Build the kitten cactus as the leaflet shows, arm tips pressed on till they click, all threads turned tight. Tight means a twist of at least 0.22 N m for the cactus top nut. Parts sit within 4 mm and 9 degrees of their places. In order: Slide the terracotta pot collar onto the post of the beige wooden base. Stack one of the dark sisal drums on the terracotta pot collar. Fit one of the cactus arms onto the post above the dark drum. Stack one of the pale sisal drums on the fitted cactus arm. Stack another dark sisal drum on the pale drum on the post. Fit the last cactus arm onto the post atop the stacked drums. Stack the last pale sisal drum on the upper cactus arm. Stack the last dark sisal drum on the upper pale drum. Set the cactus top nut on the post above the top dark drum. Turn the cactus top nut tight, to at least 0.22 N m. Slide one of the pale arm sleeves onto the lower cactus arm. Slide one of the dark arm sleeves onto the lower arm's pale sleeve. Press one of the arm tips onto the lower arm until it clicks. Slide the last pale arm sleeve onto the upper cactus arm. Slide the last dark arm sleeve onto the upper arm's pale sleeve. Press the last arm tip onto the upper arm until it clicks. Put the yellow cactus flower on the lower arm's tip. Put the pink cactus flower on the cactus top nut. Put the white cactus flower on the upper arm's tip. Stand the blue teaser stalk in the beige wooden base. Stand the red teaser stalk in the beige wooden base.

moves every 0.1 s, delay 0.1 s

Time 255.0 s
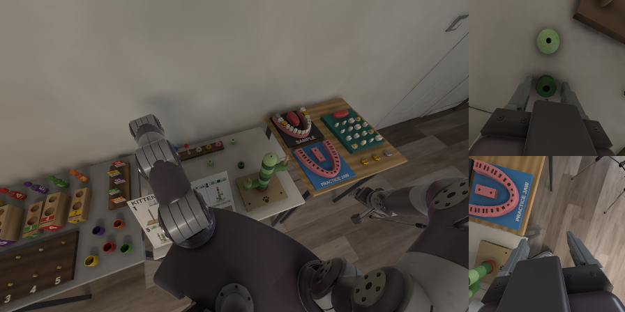C556 R622667305530591530571499429078e578556262 L420735361490598516586500552060e429608346 E525557

L500503499
hold
hold
L501499499501500500460
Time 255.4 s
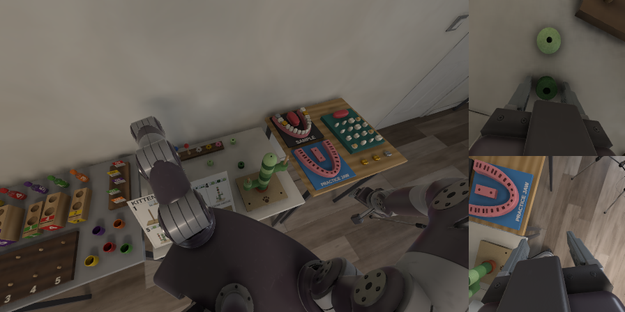C556 R622667305530591530571499429078e578556262 L419736361490598516586500552060e429610346 E525557

L501499499501500500460
L500499499500500500460
L500499499500500500490
L500499499500500500490
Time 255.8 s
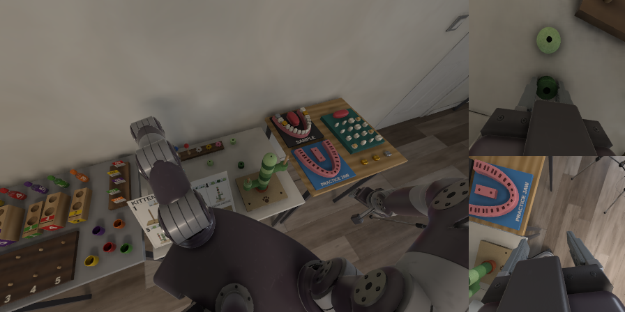C556 R622667305530591530571499429078e578556262 L420736361490598517586500552039e429610346 E525557

L500499499500500500490
hold
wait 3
L501487499
L501473499
